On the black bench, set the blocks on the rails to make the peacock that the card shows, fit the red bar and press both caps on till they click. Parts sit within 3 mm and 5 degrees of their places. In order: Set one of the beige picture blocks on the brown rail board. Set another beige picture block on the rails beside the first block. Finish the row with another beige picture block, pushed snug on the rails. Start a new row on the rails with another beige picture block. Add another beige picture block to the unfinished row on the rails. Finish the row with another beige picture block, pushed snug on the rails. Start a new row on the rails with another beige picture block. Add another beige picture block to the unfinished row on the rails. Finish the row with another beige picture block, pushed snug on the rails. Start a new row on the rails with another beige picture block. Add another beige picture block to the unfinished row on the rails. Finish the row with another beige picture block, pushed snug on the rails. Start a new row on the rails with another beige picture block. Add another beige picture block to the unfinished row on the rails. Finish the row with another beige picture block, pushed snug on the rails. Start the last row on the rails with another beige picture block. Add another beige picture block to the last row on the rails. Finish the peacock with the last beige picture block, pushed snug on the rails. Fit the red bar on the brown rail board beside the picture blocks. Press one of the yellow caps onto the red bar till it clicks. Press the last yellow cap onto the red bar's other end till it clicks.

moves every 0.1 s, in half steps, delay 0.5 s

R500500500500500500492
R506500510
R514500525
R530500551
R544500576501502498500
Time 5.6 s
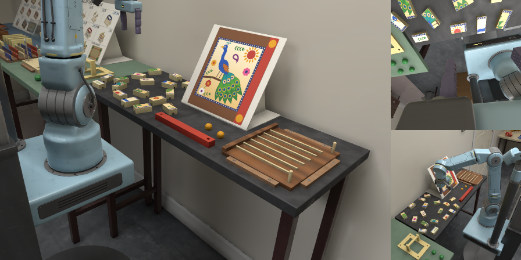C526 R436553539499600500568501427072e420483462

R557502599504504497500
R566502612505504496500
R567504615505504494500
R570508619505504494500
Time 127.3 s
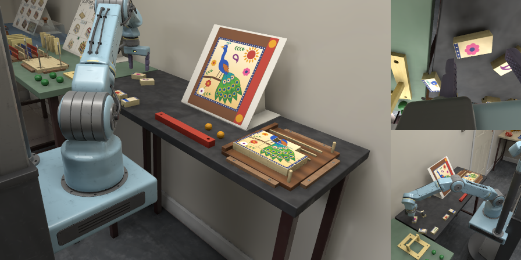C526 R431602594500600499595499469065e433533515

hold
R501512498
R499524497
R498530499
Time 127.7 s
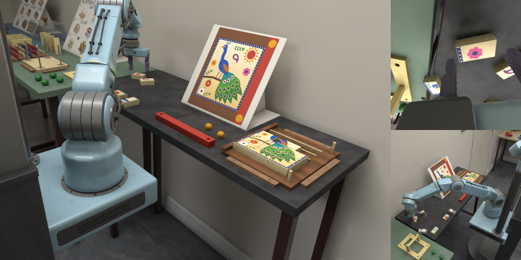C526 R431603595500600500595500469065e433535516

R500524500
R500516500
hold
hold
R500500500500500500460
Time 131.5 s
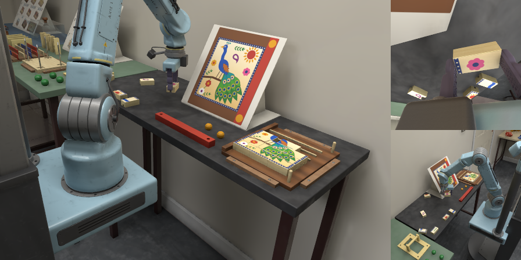C526 R483595522500600500473500404055e445493471

R593500388500580500500
R593500393501578498500
R590500394501574498500
R590500394500570500500
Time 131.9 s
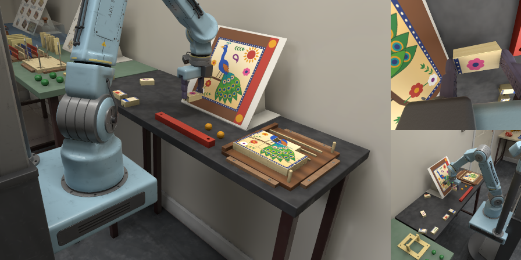C526 R504594498500600500420500440055e451491466

R590500398500566500500
R589500404501560498500
R591502405501556498500
R592502408501550498500
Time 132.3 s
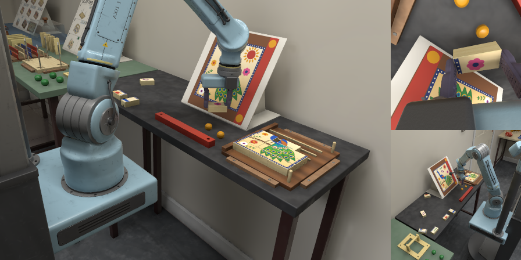C526 R524595474500600501400500497055e461494466

R590502416501540498500
R594504422500528500500
R593510428500518500500
R581514443
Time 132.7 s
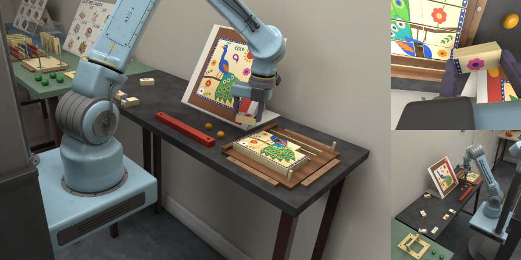C526 R544594453500600502411499545055e477500466

R565516457
R541520472
R520522488
R505514498
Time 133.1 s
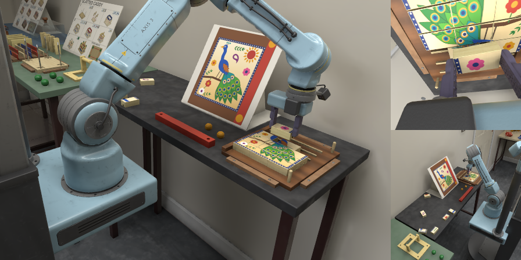C526 R564595434500600502429499571055e496511463

R502506501
hold
hold
hold
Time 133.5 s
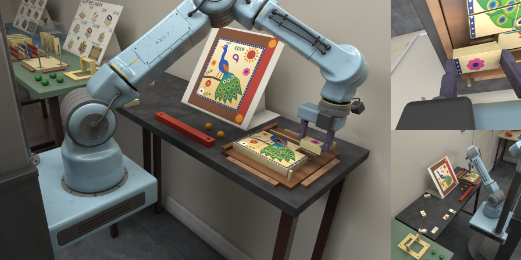C526 R578598423501600502432499573055e509520456

hold
hold
R499498502
hold
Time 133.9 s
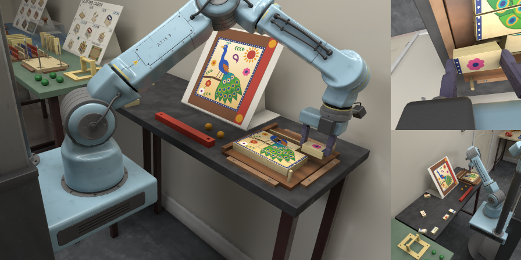C526 R579600423501600502432499573055e510521456

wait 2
R500510500500502500500
R498520499
R498522499
R496518498
R498516499
R497514501
